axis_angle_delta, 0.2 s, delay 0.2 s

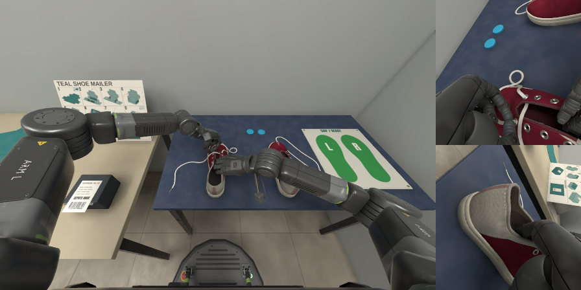R 422 -55 55, 42 -5 -91, 10 100 -1, 96, tips 15 -12 123, 21 105 124, 4 107 125, -13 107 122, -28 104 103. L 527 22 68, -16 -5 -99, -69 72 8, 0, tips 18 -39 107, 20 -51 108, 7 -44 68, -10 -42 60, -21 -40 55. Base. Head 0 46. Camera 100 0 602, 66 0 -76, 0 -100 0

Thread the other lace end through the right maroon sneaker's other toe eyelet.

right position: 0.0 0.0 -0.1; rotation: -0.68 0.68 -0.27 0.1; thumb: 0.1 0.1 0.0; index: 0.0 0.0 0.0; middle: 0.0 0.0 0.1; little: 0.0 0.1 0.0
left position: 0.0 0.0 0.0; rotation: -0.80 0.60 0.02 0.1; gripper: 0.4; thumb: -0.1 0.6 0.0; index: -0.2 -1.0 -0.1; middle: 0.0 0.1 0.4; ring: -0.1 -0.1 0.4; little: 0.0 0.2 0.4
base: 0.0 0.0 0.0
